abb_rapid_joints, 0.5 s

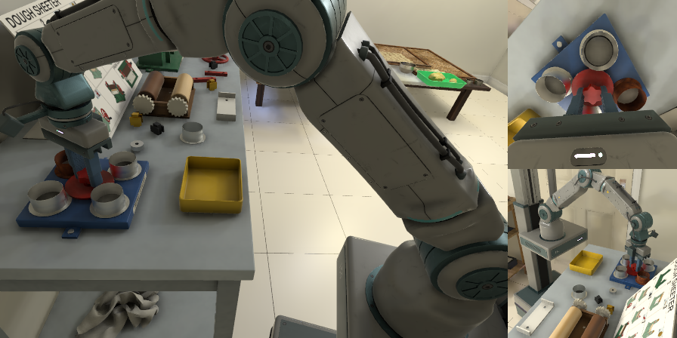R joints -6 45 -18 71 14 67 92, 680 -44 46, -1 1 -100, 97 -26 -1, 30. Torso joints 402. Base. Camera 323 329 438, 10 -79 -61, -97 -21 11
MoveAbsJ [-6.2,44.8,-18.4,71.1,14.4,66.9,92.1], vmax, fine, tool0;
g_MoveTo 30.1;
Set_torso [402.1];
Set_base [0.0,0.0,0.0];

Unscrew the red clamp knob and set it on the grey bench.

MoveAbsJ [2.4,43.1,-3.3,71.7,3.1,65.3,30.7], vmax, fine, tool0;
g_MoveTo 0.8;
